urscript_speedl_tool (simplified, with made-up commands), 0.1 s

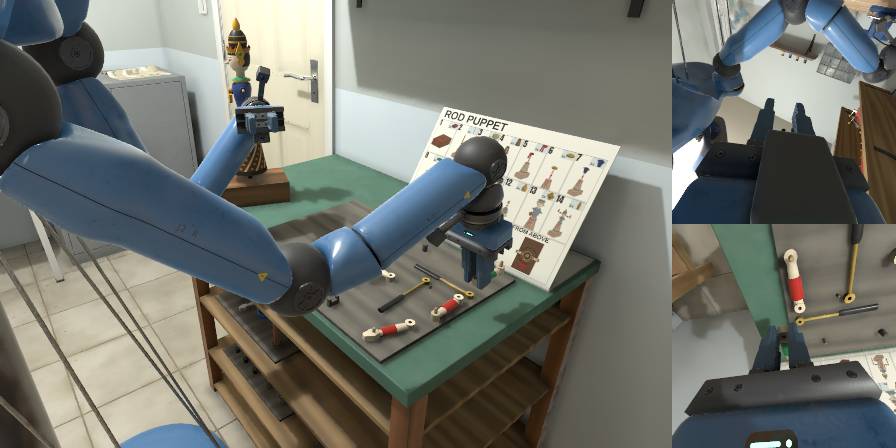R 246 440 662, 16 98 12, -62 0 79, 16. L -133 215 823, 22 -14 -97, 98 0 22, 28. Base. Camera 520, 0 45 89, 100 0 0

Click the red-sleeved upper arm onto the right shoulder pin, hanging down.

right: speedl(in_tool([0.000, 0.000, 0.000, 0.00, 0.00, 0.00]), a=5)
right: rq_move(255)
left: speedl(in_tool([0.000, 0.000, 0.000, 0.00, 0.00, 0.00]), a=5)
left: rq_move(179)
set_base([0.103, -0.023, 0.01])
